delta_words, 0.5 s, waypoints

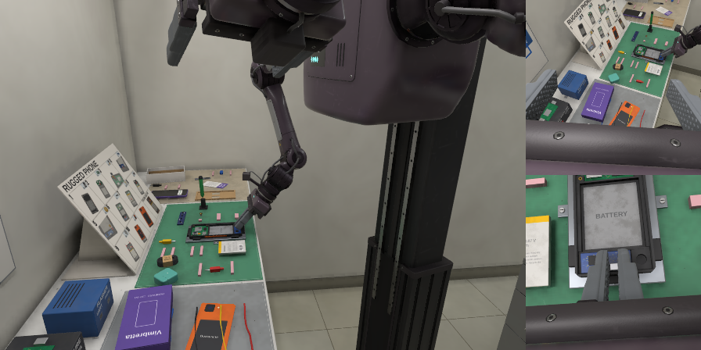R -80 530 996, -64 76 -7, -10 1 99, 8. L -34 6 384, -44 45 77, 89 13 43, 110. Base. Camera 562, 0 34 94, 100 0 0

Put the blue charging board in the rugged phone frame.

R right 0 tipaway 0 L right 0 tipaway 0 B500500500
